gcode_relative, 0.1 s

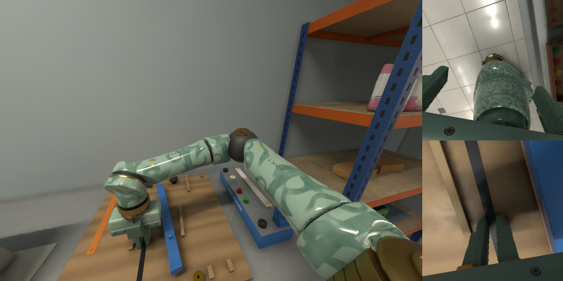R 545 -129 20, 1 0 -100, -49 -87 -1, 11. L 330 350 63, -7 -1 -100, 49 -87 -3, 110. Base. Head -46 20. Camera 221 -66 424, 65 -67 -35, -72 -70 0

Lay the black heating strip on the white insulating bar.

T1 G91 G1 X-7.6 Y4.9 Z0.0 A0.0 B0.0 C0.0 S8.2
